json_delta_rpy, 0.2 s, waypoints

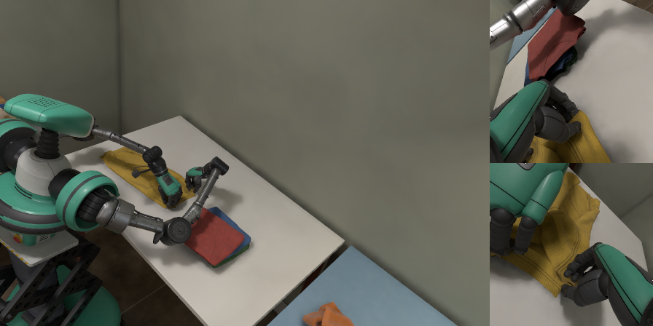R 564 -267 18, 0 2 -100, 9 100 2, 11, tips 15 33 125, 22 59 126, 4 58 125, -13 56 122, -28 58 110. L 424 -249 18, 7 0 -100, 8 100 1, 6, tips 14 -33 125, 21 -55 126, 4 -54 126, -13 -56 122, -28 -58 109. Base. Camera -484 -974 1197, 72 33 -61, 54 -82 18

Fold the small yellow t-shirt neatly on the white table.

{"right": {"position": {"x": 0.1, "y": -1.2, "z": -3.3}, "rotation": {"roll": -0.3, "pitch": 0.2, "yaw": 0.0}, "grip": 0.00, "thumb": {"thumb_x": 0.0, "thumb_y": 5.0, "thumb_z": 0.0}, "index": {"index_x": -1.0, "index_y": -7.1, "index_z": -1.1}, "middle": {"middle_x": 0.0, "middle_y": -4.5, "middle_z": -0.1}, "ring": {"ring_x": 0.0, "ring_y": -5.0, "ring_z": 0.0}, "little": {"little_x": 0.0, "little_y": -6.0, "little_z": 0.0}}, "left": {"position": {"x": 0.6, "y": -0.6, "z": -1.0}, "grip": 0.00, "thumb": {"thumb_x": 1.0, "thumb_y": -6.6, "thumb_z": 0.0}, "index": {"index_x": 0.0, "index_y": 7.0, "index_z": -0.5}, "middle": {"middle_x": 0.0, "middle_y": 6.0, "middle_z": 0.1}, "ring": {"ring_x": 0.0, "ring_y": 5.0, "ring_z": 0.0}, "little": {"little_x": 0.0, "little_y": 5.0, "little_z": 0.0}}, "base": {"forward": 0.0, "left": 0.1, "turn_left": 0.0}}
